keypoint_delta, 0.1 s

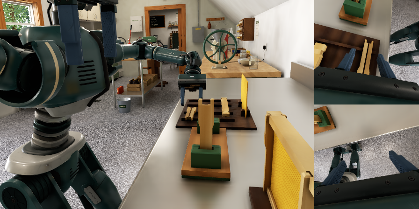R -95 18 408, -1 100 1, -22 1 -98, 110. L 121 250 992, -14 71 -69, -98 -1 19, 56. Base. Camera 1224, -1 25 97, 100 4 0

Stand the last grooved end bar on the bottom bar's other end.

R500500500 L501504501499500502499499500 B500500500
